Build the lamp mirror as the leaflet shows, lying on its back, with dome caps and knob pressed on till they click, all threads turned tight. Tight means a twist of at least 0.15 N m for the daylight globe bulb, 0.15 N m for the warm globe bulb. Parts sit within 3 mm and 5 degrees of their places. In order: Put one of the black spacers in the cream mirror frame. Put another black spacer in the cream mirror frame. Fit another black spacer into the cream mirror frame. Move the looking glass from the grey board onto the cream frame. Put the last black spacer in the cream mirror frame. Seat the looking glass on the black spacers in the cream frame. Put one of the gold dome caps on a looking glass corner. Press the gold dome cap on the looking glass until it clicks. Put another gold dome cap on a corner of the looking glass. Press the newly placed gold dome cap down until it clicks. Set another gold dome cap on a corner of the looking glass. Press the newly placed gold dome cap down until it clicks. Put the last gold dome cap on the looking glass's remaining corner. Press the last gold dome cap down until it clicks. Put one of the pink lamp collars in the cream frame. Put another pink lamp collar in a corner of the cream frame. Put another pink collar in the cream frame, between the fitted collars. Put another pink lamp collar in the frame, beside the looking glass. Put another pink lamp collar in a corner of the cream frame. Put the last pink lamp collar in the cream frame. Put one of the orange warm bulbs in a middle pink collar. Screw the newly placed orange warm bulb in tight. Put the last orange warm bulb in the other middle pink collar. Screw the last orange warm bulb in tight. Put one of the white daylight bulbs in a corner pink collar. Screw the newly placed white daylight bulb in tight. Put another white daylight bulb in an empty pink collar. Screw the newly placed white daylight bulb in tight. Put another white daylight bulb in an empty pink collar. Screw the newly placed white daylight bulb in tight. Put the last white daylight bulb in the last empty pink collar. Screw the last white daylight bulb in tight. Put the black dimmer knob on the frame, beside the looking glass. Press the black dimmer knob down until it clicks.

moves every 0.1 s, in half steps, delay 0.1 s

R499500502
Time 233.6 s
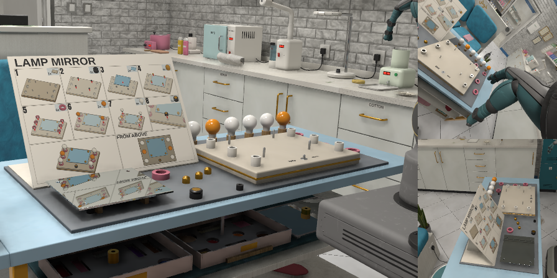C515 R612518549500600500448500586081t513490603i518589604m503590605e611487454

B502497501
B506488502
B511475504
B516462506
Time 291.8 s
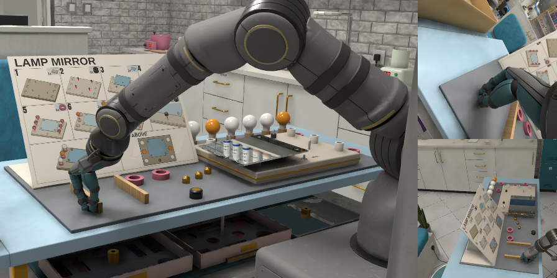C515 R447597479509599511423500564006t513529604i519543605m505551605e521512422

R529378523500508500500m500494498
R555378546500514500500
R585404571500520500500t499505499
R608438592498522499500t500503499m500499500
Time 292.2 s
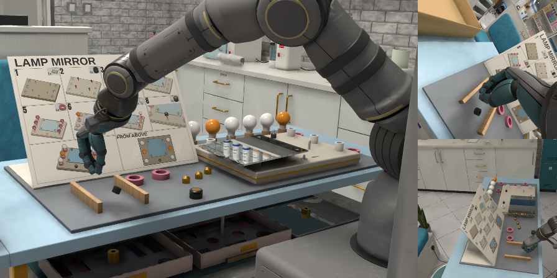C515 R452578483509599511426499567000t513534603i520543604m505546604e528503421

R625470606498526499500t500504499i499499500
R632488612498526499500t500501501i500499501m500498502
R635496615500528500500
R635498615501526498500t500501501m500497501
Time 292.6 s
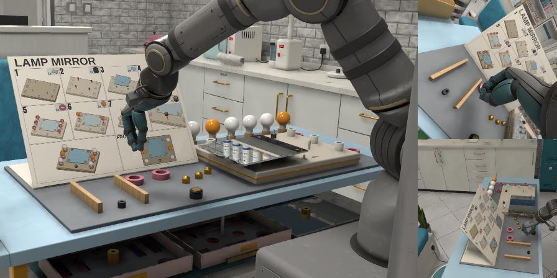C515 R471573499510599508436500577000t513535604i520544605m505545605e536496426

R635498615501528498500t500501500m500499500
R635498615501526498500t501506498i499496499m500497498
R635500615500528500500t501511496i499494498m499495497
R635500615500528500500e516500551
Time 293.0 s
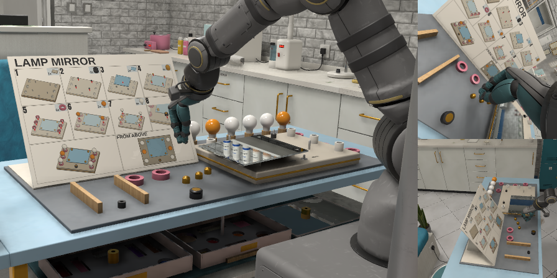C515 R492573517512599507448500585000t513535604i520542605m506543605e541493433

R635500615500528500500t500503499i499498499m500499500e513506554
R633500614500526500500i499498499
R635500615500526500500
R635500615500526500500t501503499
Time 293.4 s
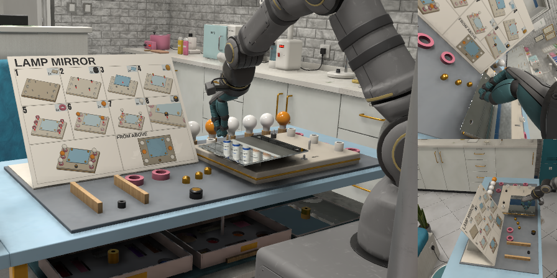C515 R513573535512599505461500592000t512536604i520542605m505543605e544494441

R635500615500528500500
R635500615502528501500
R635498615502528499500
R635498615502526499500
